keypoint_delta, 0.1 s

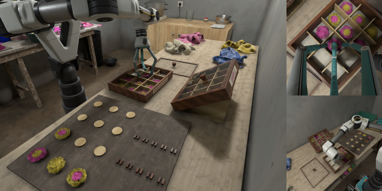R 4 438 858, 8 92 -39, -94 20 27, 55, tips 0 -33 200, 32 19 200, 27 -15 166. Base. Camera 472, -1 56 83, 100 1 0

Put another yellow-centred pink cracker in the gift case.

R500500500507499498492502502t500493500i506503500m500500500
